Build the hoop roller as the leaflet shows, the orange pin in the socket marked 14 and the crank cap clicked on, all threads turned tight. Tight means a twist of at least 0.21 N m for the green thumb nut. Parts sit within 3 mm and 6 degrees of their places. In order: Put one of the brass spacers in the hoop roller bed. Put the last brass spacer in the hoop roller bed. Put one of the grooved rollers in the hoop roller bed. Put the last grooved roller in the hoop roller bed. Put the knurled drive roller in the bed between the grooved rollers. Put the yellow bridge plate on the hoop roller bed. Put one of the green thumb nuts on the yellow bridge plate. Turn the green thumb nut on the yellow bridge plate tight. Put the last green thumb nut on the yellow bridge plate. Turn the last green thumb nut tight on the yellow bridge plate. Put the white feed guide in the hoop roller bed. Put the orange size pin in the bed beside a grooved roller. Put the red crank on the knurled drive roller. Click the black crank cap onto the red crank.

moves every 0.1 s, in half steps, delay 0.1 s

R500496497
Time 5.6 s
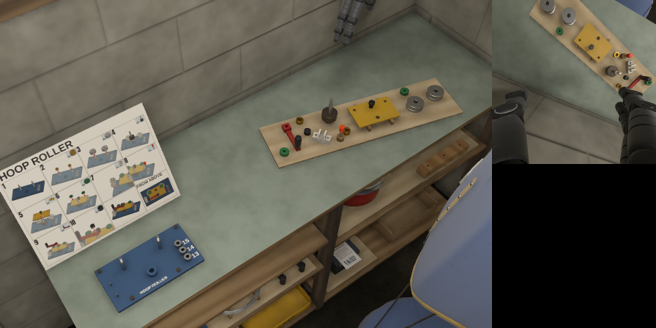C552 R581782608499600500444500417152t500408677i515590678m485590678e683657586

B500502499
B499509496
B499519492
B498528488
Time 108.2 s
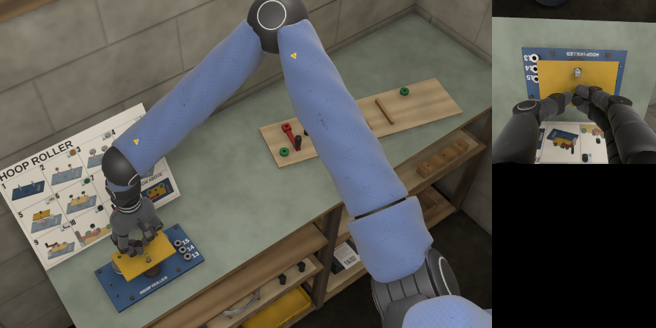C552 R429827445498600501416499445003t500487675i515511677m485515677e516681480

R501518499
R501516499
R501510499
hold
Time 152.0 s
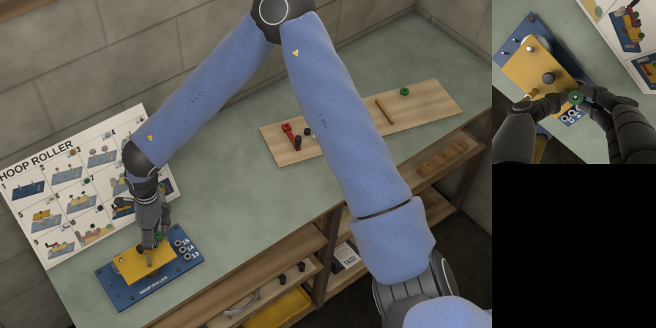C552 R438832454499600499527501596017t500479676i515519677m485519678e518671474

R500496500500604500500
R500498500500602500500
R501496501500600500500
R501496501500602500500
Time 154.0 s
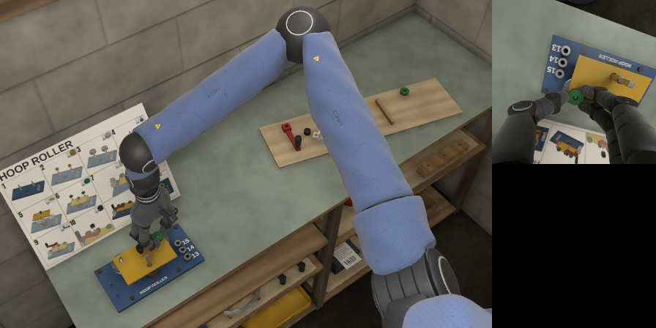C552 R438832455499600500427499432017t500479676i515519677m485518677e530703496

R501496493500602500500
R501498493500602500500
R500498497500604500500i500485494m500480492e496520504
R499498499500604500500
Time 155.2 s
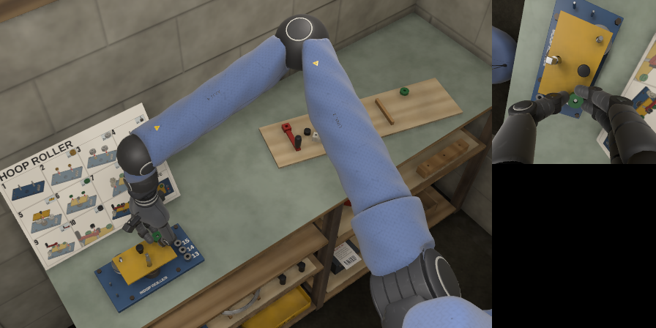C552 R438832453499600500422499562013t500481676i515510675m485523678e530709498

Rt500519492i500494497m500482494
Rt500507497i500498499m500493498
R507494507t500499500i500501500m500501500
Rt500498500i500502500m500502500
R507494504500500500500t500498500i500503500m500503500
R507494504t500497500i500504500m500504500
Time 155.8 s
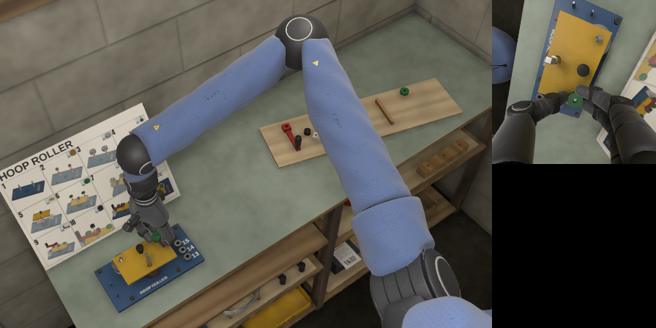C552 R438831453499600500422499562018t500478676i515511675m485525679e530709498

R507494504t500496500i500511502m500502500
Rt500496500i500514503m500500499
R504494501i500515503m500498499
R501482499i500511502
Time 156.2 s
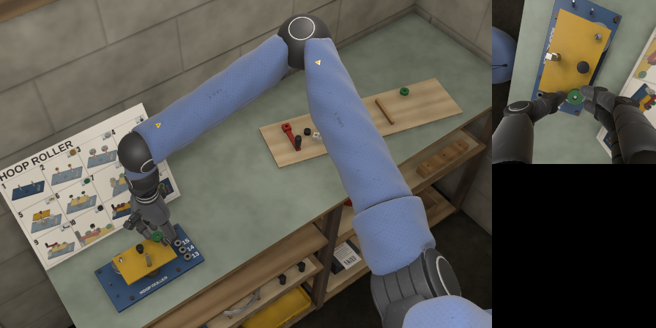C552 R439831454499600500422500563028t500474677i515522677m485527678e531709498

R506466500i500502501
R530454519i500497500
R555448538
R556462540
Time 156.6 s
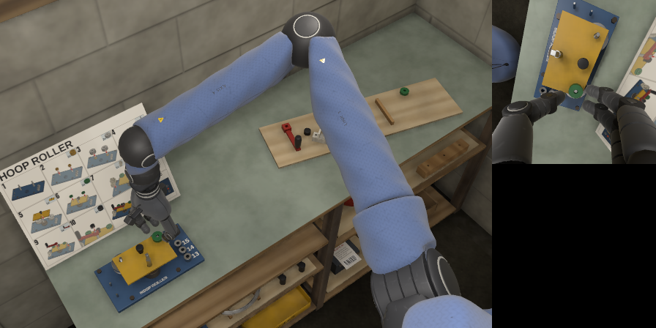C552 R441825456499600500422499562032t500473676i515529678m485526678e536709500

R542482528
R528496520
R527498518
R528498517
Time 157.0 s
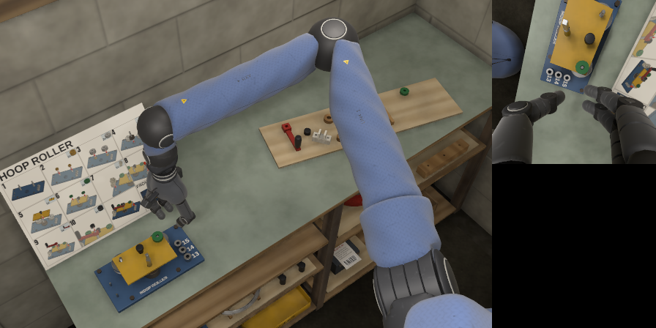C552 R450821463499600499422499562031t500472676i515527678m485526678e548718505

R530498519e528518509
R528498520e527502504
R528496520e528496503
R528498517e530502504
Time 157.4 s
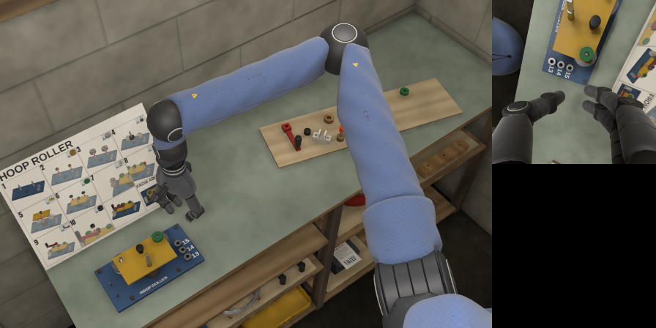C552 R455821467499600499422499562031t500472676i515527678m485526678e555722507

R527498516e530500504
R525498517e524496502
R525496517e528498503
R525496517e527496502
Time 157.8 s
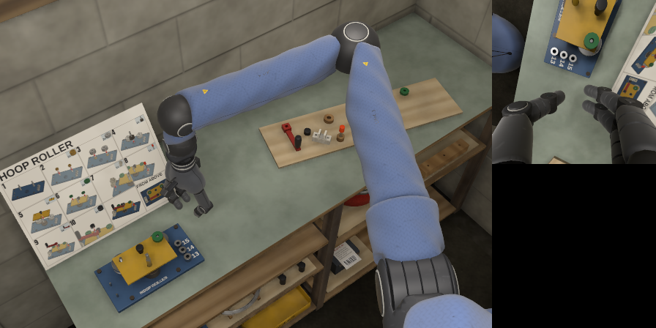C552 R460822471499600500422500562031t500472676i515527678m485526678e561722508

R527498516e527482499
R527498516e528472497
R527498516e524460493
R527496518e526444489
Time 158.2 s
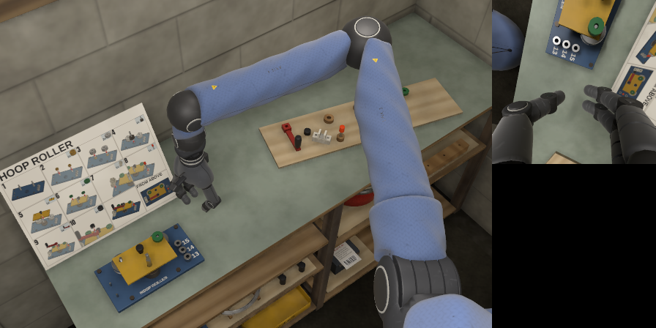C552 R465822474499600500422499562031t500472676i515527678m485526678e567718507

R539496528e538422482
R556496540e551420478
R565496546e559430478
R575498555
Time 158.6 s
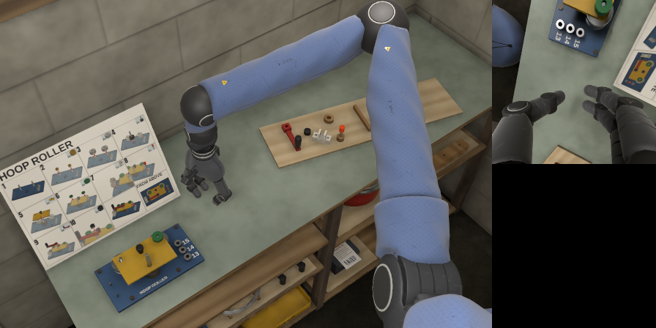C552 R473822481500600500422500562031t500472676i515527678m485526678e574703504

R590498568
R603498575
R606498578
R607500580
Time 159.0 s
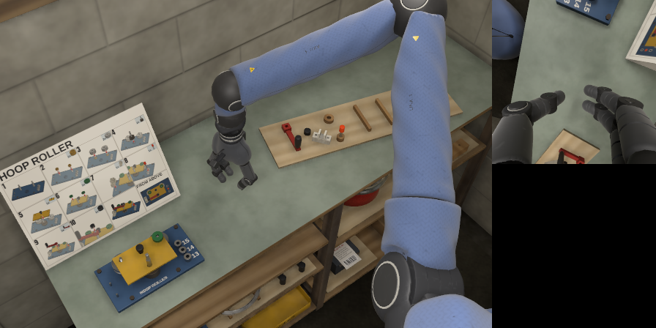C552 R491823494499600500422500562031t500472676i515527678m485526678e590689498

R607500580
R606498578
R604498577
R606498578
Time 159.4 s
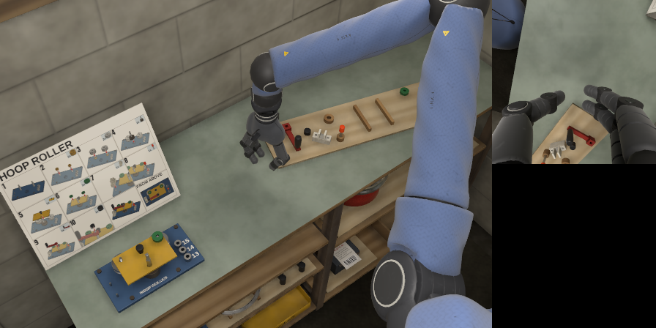C552 R515824513499600499421500562031t500472676i515527678m485526678e608677488

R606500578e538476476
R607500580
R606498578
R604500577
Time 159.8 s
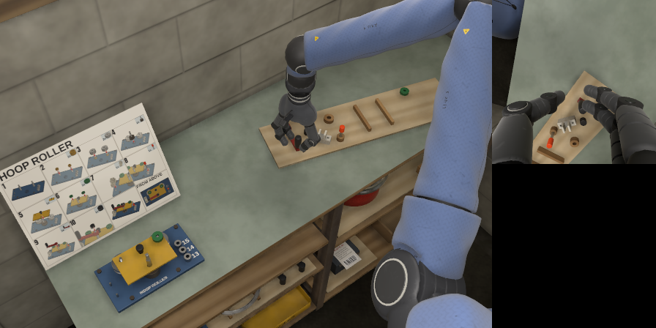C552 R534824528499600499421500562031t500472676i515527678m485526678e615673484

R604500577
R603500575
R606498578
R604500577
